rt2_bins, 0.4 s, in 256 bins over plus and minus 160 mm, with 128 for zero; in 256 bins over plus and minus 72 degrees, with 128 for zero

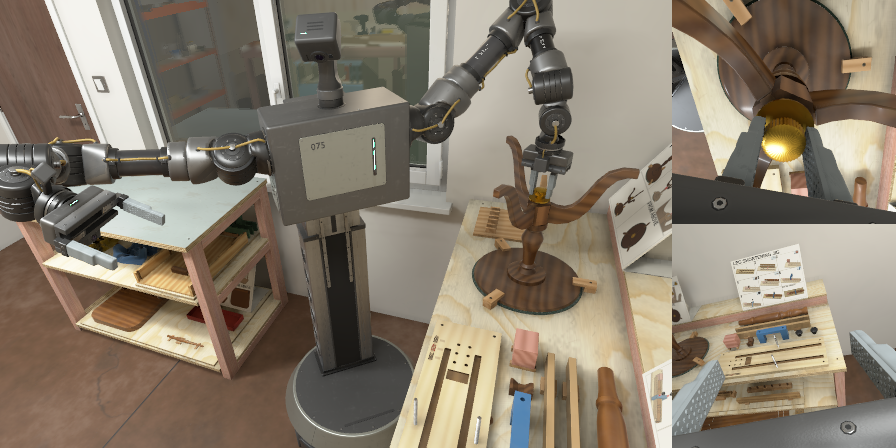R 445 -441 550, 50 80 -34, 84 -55 -3, 110. L 225 520 307, 0 0 -100, 85 53 0, 33. Base. Camera 1100 -264 907, -83 19 -53, 28 96 -9

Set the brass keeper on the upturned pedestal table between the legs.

0 128 128 128 128 128 128 0 128 128 123 128 128 128 255 128 128 128
